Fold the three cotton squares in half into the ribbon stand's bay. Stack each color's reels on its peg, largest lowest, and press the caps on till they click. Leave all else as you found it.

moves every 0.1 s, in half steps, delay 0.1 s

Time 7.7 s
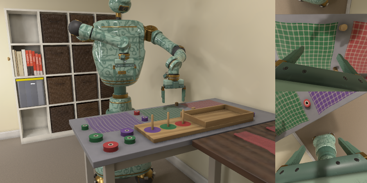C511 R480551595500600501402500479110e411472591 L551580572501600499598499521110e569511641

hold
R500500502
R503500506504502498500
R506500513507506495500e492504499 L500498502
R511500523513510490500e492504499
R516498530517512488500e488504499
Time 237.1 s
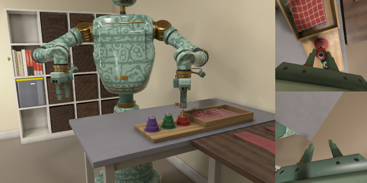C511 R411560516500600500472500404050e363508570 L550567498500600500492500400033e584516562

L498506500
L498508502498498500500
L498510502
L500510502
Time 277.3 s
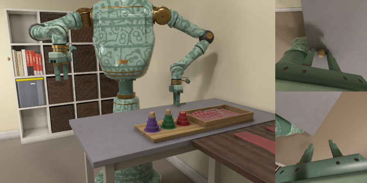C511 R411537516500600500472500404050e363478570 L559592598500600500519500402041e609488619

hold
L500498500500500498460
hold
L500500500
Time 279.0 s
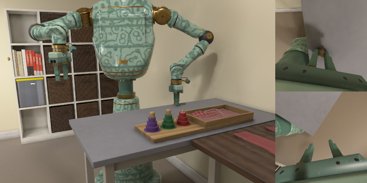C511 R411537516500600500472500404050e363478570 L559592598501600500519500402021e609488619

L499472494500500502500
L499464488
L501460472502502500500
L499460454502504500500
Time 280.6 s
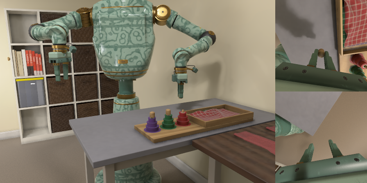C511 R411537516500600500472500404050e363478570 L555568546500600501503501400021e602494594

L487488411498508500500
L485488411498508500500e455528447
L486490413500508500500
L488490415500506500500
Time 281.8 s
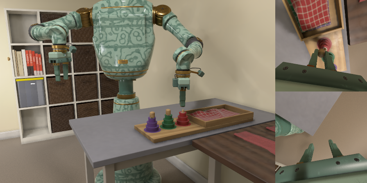C511 R411537516500600500472500404050e363478570 L549567500500600501493501400021e576501566

hold
hold
L500500500
hold
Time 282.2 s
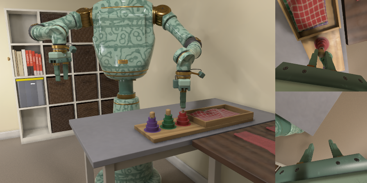C511 R411537516500600500472500404050e363478570 L550568498500600500493500400021e576501565

hold
L500500502
L500502500
L500504498
L500504498500502500500
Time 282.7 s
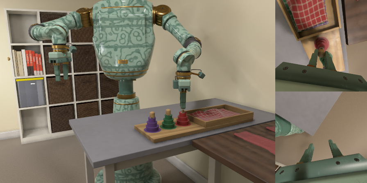C511 R411537516500600500472500404050e363478570 L550568498500600500493500400021e575501565

L500506500
L500506500
L500506500
L500504500
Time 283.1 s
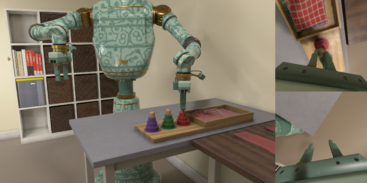C511 R411537516500600500472500404050e363478570 L550570497500600500492500400021e574501565

L500504502
L500506502
L500506502
L498504500
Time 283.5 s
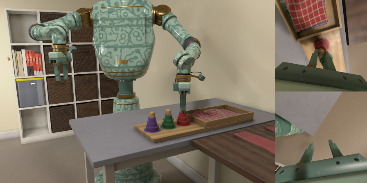C511 R411537516500600500472500404050e363478570 L550571498500600500492500400021e574502565

L500504500
L500504500
L500506502
L500508502
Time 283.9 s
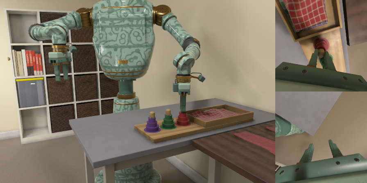C511 R411537516500600500472500404050e363478570 L550572497500600500492500400021e573502565

L500500500
hold
hold
hold
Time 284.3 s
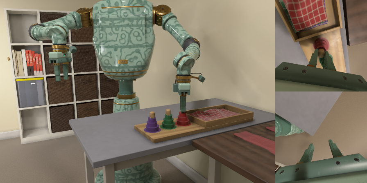C511 R411537516500600500472500404050e363478570 L550572498500600500492500400021e573502565

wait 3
L498498502
L498500502
hold
L498502502
L498504502
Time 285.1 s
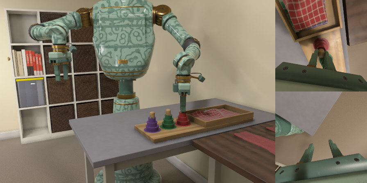C511 R411537516500600500472500404050e363478570 L550572498500600500492500400021e573502565

hold
L498506502
L498508502
hold
L500510502
L500512502
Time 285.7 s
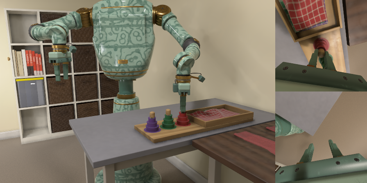C511 R411537516500600500472500404050e363478570 L550572498500600500492500400021e573502565

hold
L498514502
hold
L500514502
L500514502
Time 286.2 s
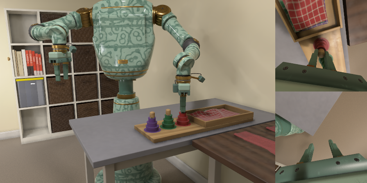C511 R411537516500600500472500404050e363478570 L550572498500600500492500400021e573502565

L500514502
hold
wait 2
L500508502
L500504502
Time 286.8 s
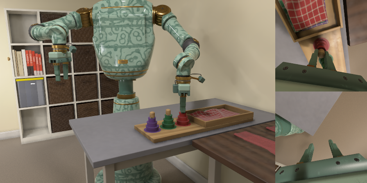C511 R411537516500600500472500404050e363478570 L550573498500600500492500400021e573502565

L500500502
L500498502
L500496502
L500494502
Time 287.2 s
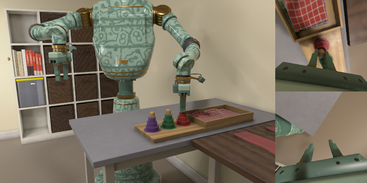C511 R411537516500600500472500404050e363478570 L550573498500600500492500400021e573502565

hold
hold
hold
L500498502
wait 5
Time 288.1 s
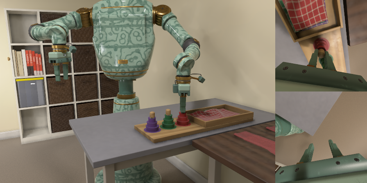C511 R411537516500600500472500404050e363478570 L550573498500600500492500400021e573502565

hold
L500498502500500500500
L500498502500500500519
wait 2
L500500500
hold
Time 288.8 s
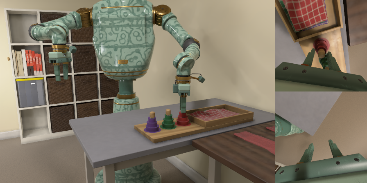C511 R411537516500600500472500404050e363478570 L550573498500600500492500400040e573502565

hold
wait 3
L498498502
hold
hold
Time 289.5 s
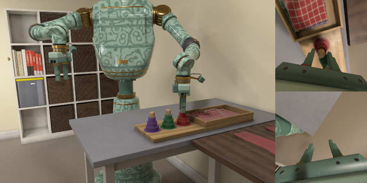C511 R411537516500600500472500404050e363478570 L549573498500600500492500400040e573502565

L500498500500500500503
L502490500
L502480500
L500468500
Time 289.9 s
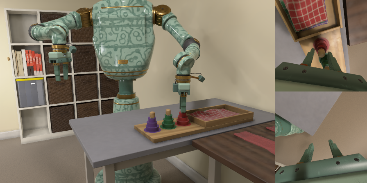C511 R411537516500600500472500404050e363478570 L550571498500600500492500400043e573502565

L500460502500498500507
L503458506
L507460511500498500507
L517464524500494500500
